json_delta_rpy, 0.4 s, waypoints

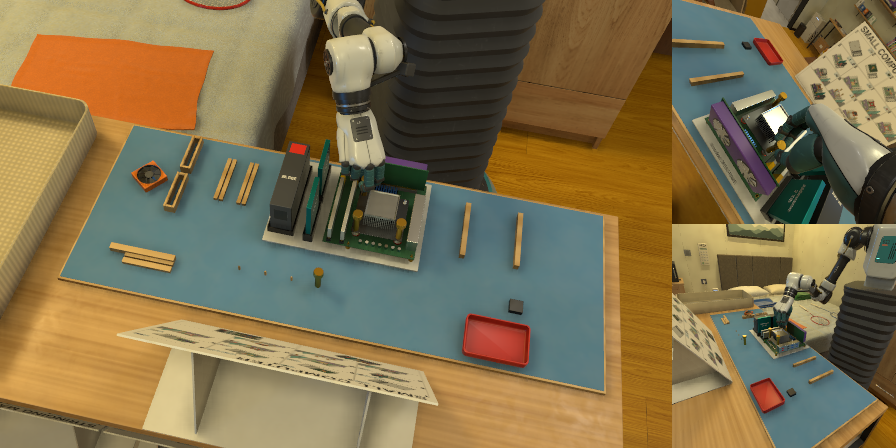R 454 -289 98, 0 1 -100, 99 13 0, 9, tips 13 35 124, 24 59 125, 6 58 125, -10 43 56, -22 41 51. Base. Camera 1211 -505 1113, -54 12 -83, 15 99 5

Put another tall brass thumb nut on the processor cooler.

{"arm": {"position": {"x": 1.0, "y": 0.8, "z": 0.8}, "rotation": {"roll": -0.8, "pitch": 0.1, "yaw": -49.1}, "grip": 0.00, "thumb": {"thumb_x": 3.9, "thumb_y": 14.1, "thumb_z": -5.0}, "index": {"index_x": -1.6, "index_y": -6.4, "index_z": -2.2}, "middle": {"middle_x": -0.2, "middle_y": -5.3, "middle_z": -2.3}, "ring": {"ring_x": -0.1, "ring_y": 0.1, "ring_z": -0.6}, "little": {"little_x": 0.3, "little_y": 0.0, "little_z": -0.1}}, "base": {"forward": 0.0, "left": -0.1, "turn_left": 0.0}}
